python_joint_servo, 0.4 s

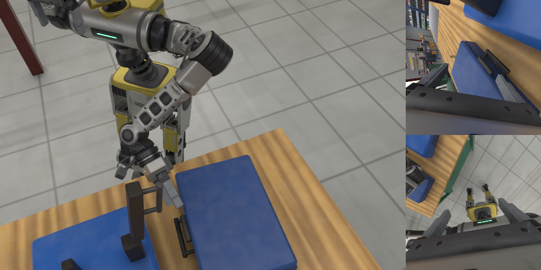R joints 157 6 -104 75 -25 103 -111, 279 19 483, 0 0 -100, 0 -100 0, 110. L joints -51 138 27 114 -125 79 -138, 486 398 158, 43 68 -59, -32 -49 -81, 110. Torso joints 460. Camera 861 706 1002, -56 -30 -77, -40 91 -6
right.servo_j([2.739, 0.109, -1.814, 1.316, -0.429, 1.804, -1.939])
right.gripper.move(0.110)
left.servo_j([-0.892, 2.405, 0.476, 1.996, -2.185, 1.379, -2.409])
left.gripper.move(0.110)
torso.move(0.460)

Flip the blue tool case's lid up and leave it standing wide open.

right.servo_j([2.740, 0.109, -1.813, 1.317, -0.429, 1.804, -1.939])
left.servo_j([-0.985, 2.412, 0.445, 1.928, -2.253, 1.316, -2.364])
